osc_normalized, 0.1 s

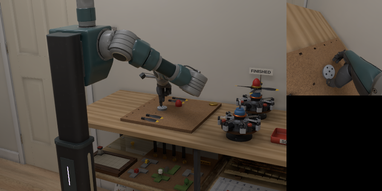R 552 -61 61, -1 -1 -100, 91 41 -1, 64, tips 15 7 124, 24 86 125, 7 86 125, -10 40 66, -21 39 59. Base. Camera -1105 -952 695, 82 49 -30, 51 -86 -5

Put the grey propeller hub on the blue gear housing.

[0.005, -0.003, -0.049, 0.025, 0.018, -0.001, -0.35, 0.000, 0.000, 0.000, 0.000, 0.000, 0.000, 0.000, 0.000, 0.000, 0.000, 0.000, 0.000, 0.000, 0.000, 0.000, 0.000, 0.000, 0.000]
